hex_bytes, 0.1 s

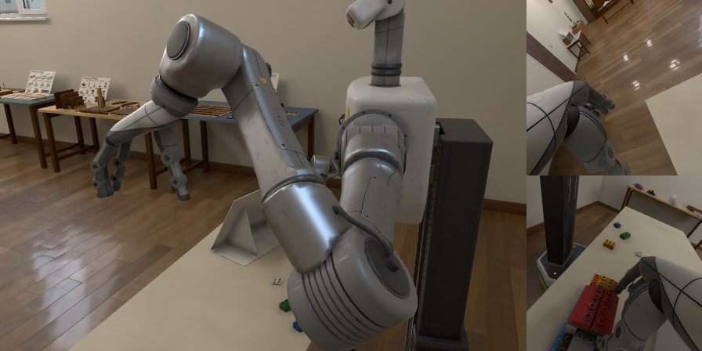R 241 810 1673, 23 97 -11, -45 1 -89, 48, tips 11 7 134, 16 94 135, 7 47 78, -11 45 68. L -182 249 632, 0 100 0, 97 0 -24, 104, tips 9 10 133, 25 -112 135, 6 -113 135, -11 -113 131. Base. Camera 917, -1 34 94, 100 2 0

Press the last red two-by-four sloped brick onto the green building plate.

8008008008008008008A2800800800800800800800800800800800800800800800800800800000800800800800800800800800800800800800800800800
